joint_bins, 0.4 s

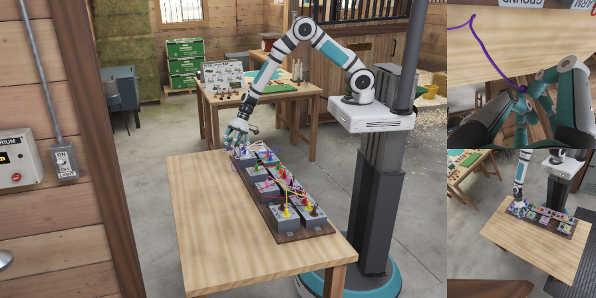R joints 7 42 106 -106 -26 57, 670 34 201, 42 37 -83, 52 65 55, 27, tips 0 28 100, 26 -8 108, 13 13 148, -12 13 147, -26 -8 108. Torso joints 882. Base. Camera 703 1539 891, 0 -91 -42, -100 2 -5

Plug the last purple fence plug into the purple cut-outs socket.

128 128 128 128 128 128 19 128 128 128 128 128 128 128 128 128 128 128 128 128 128 128 128 118 126 128
